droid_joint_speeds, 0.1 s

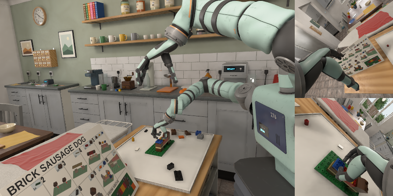R joints 63 86 -65 123 74 -81 114, 484 -326 926, 0 9 -100, 90 -43 -4, 10, tips 14 22 91, 15 52 92, 5 37 62. L joints 137 61 -83 92 133 -107 95, 486 107 1300, 0 0 -100, -100 0 0, 81, tips 13 10 103, 18 -89 104, 3 -90 105. Torso joints 236. Base. Camera 494 699 1385, 4 -97 -22, -100 -3 -6

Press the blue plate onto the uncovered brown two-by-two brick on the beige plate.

[0.02, -0.11, -0.06, 0.09, -0.18, -0.33, 0.20, 0.95, -0.007, 0.015, 0.000, -0.007, -0.016, -0.002, 0.000, 0.000, 0.000, 0.01, 0.00, 0.00, 0.01, 0.00, 0.00, 0.01, 0.00, 0.000, 0.000, 0.000, 0.000, 0.000, 0.000, 0.000, 0.000, 0.000, 0.000, 0.000, 0.000, 0.00]
